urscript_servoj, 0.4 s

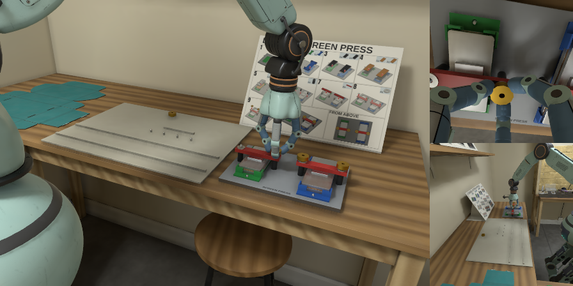R joints 35 44 89 6 41 72, 444 -325 64, 0 0 -100, -37 -93 0, 19, tips 0 -17 146, 17 7 146, -13 11 146. Torso joints 289. Base. Camera -289 -496 424, 83 37 -42, 42 -91 3
servoj([0.6118, 0.7678, 1.5523, 0.1124, 0.7222, 1.2552])
rq_move(221)
set_thumb([0.000, -0.017, 0.146])
set_index([0.017, 0.007, 0.146])
set_middle([-0.013, 0.011, 0.146])
set_torso([0.289])
set_base([0.000, 0.000, 0.0000])

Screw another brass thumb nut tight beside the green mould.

servoj([0.6113, 0.7678, 1.5489, 0.1116, 0.7256, 1.5097])
rq_move(213)
set_thumb([0.000, 0.013, 0.127])
set_index([-0.021, -0.008, 0.116])
set_middle([0.018, -0.015, 0.116])
set_base([0.000, 0.000, -0.0001])
